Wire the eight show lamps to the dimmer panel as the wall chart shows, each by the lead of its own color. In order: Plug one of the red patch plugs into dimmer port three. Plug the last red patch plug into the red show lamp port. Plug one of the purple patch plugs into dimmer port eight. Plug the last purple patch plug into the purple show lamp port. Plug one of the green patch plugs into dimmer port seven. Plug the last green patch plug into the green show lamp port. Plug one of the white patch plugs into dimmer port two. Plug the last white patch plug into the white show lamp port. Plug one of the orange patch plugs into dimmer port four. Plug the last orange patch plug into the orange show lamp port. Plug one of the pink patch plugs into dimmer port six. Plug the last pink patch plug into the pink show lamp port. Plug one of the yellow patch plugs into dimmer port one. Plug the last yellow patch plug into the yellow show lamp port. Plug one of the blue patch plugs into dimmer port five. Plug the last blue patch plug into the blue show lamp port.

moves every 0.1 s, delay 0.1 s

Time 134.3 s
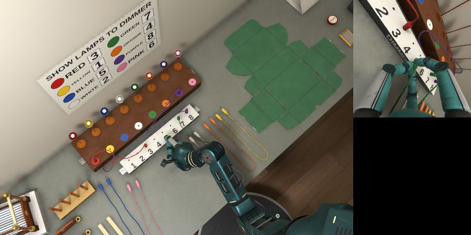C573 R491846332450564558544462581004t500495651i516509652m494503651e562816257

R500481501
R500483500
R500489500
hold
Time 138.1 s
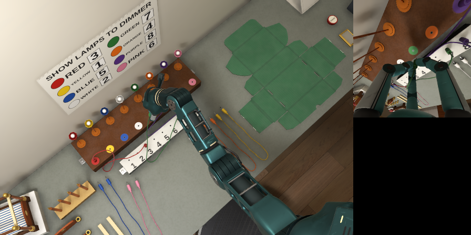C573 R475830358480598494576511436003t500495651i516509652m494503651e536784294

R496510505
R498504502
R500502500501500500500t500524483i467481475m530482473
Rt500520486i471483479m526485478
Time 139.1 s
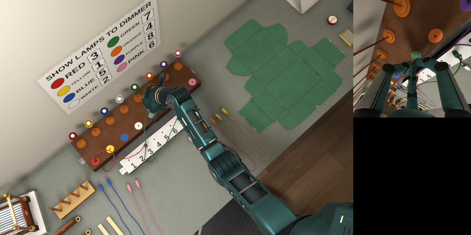C573 R474833360477597493572512431004t500495651i516509652m494503651e536782296

R496507501
R497505499500500499500
R499503498
R499502498
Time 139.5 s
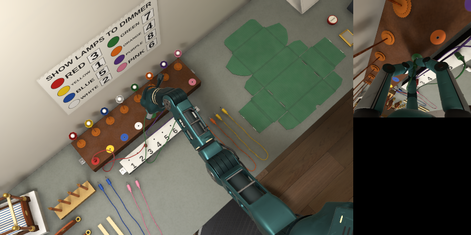C573 R472836360480598493572510432004t500495651i516509652m494503651e534780297

R500502498
R499502499
R500503500
R500504500
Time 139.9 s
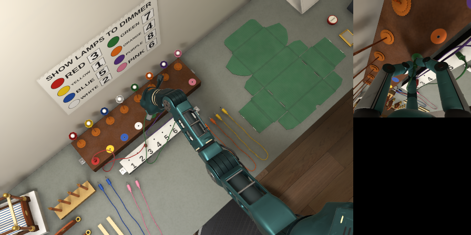C573 R472837360480598494572511432004t500495651i516509652m494503651e534780296

R500505500t500524484i468481476m530483474
R500504500t500526481i465480472m532481470
Rt500529478i462478467m535480465
R500503499
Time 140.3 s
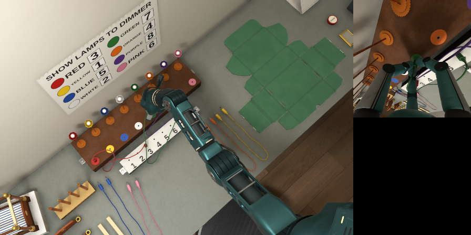C573 R472837360480598494572511432004t500495651i516509652m494503651e534780297

hold
hold
R499505500
R499508500
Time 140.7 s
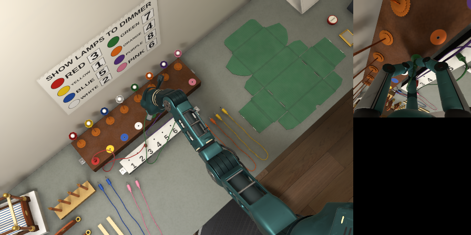C573 R472837360480598494572511432004t500495651i516509652m494503651e534780297

R500510499
R500511499
R500514499
R500515499
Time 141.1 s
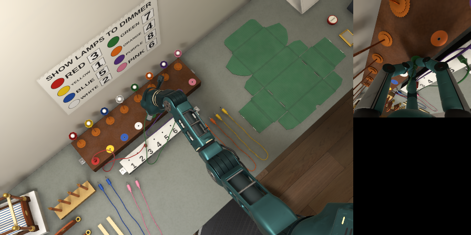C573 R472839360479598494572511432003t500495651i516509652m494503651e534780297

R500515498
hold
R499506499i463478468
R499502499
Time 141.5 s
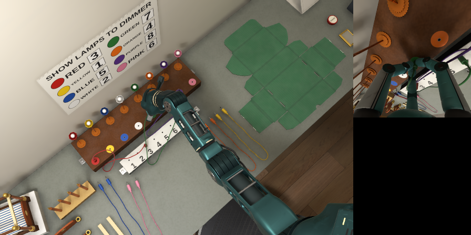C573 R472840360479598494572511432003t500495651i516509652m494503651e534780297

R499499499
R499497499
hold
hold
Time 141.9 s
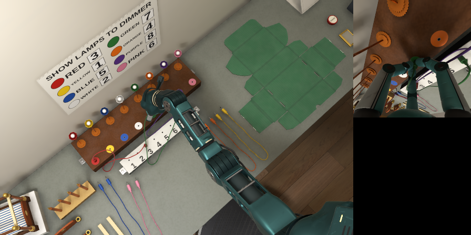C573 R472840360480598493572510432003t500495651i516509652m494503651e534780297

Rt500528479i463479469m534480466
Rt500519486i470482478m526485477
Rt500502497i486492493m507496494
Rt500488501i498499500m492505501
Rt500488502i500500501m490506502
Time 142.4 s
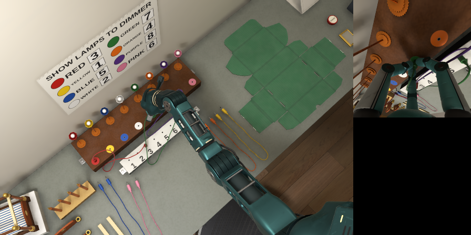C573 R472840360480598493572510432006t500493650i516509652m493504651e534780297

Rt500490502i499500500m490506502
hold
Rm498501500
R500499500i497498498
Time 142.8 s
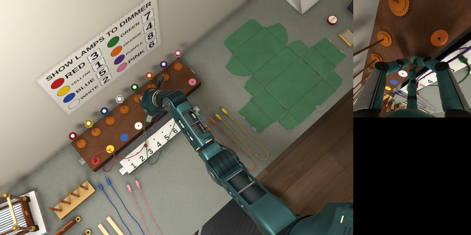C573 R472839360480598494572511432022t500482652i518511654m483510653e534780297

R500497500i496498498
R501494500
R501487500i495497498
R502480500
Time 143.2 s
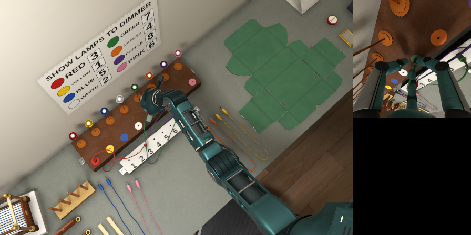C573 R472838360480598493572510432022t500482652i517510653m483510652e534780297

R501473500
R501468500i501500500
R500462501i502501501
R503462499501499499500
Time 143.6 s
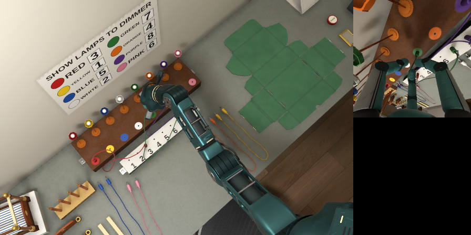C573 R473826360479598494572511432019t500482652i514508652m483510652e534781297

R515482490503493495500
R528505480506486491500
R532515476510479488500
R529512478512474487500
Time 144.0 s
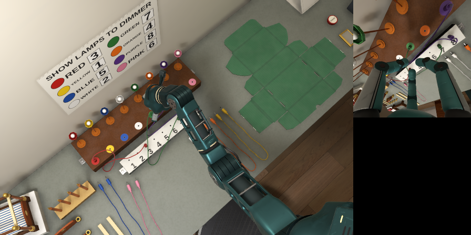C573 R480821355488599498581509442020t500482652i515509652m483510652e536784294

R526509481513471487500
R524508483513471488500
R523509483513470489500
R522508483513470490500
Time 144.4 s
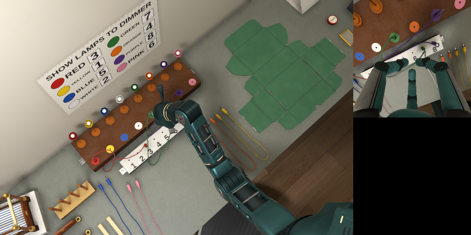C573 R492824348502599516598501480020t500482652i515509652m483510652e541793286

R522508484513470492500
R522508485513470494500
R522509485514470495500
R522509485514469496500
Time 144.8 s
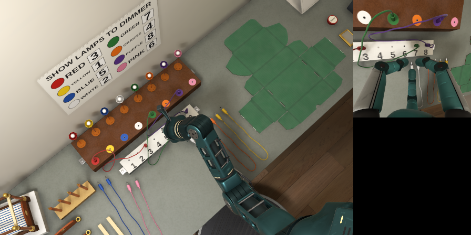C573 R501827342501593536597491522020t500482652i515509652m483510652e548801276

R522509485514470498500
R521509486514470499500
R520510487513472500500
R519511489513473501500
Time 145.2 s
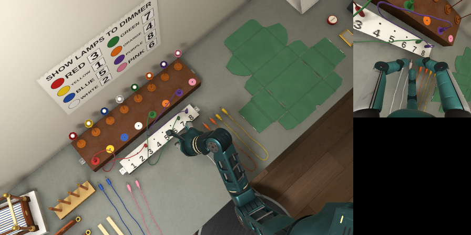C573 R509831336484584552579480557020t500482652i515509652m483510652e559807265

R518512490513475502500
R517512490513476502500
R517513489512478503500
R516515490511480504500
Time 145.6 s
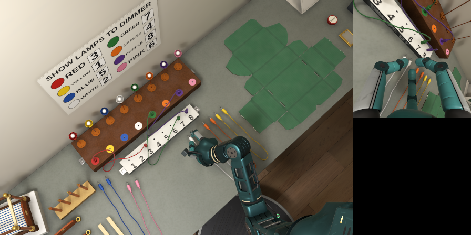C573 R516835332462573557556469577020t500482652i515509652m483510652e566810255

R513518492509484503500
R510518494506489502500
R506515497503494501500
R503512498
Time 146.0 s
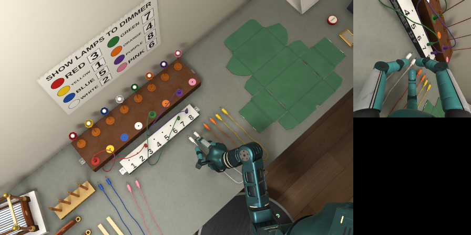C573 R521842329447565555541463583020t500482652i515509652m483510652e570811248

hold
R500502500
hold
hold
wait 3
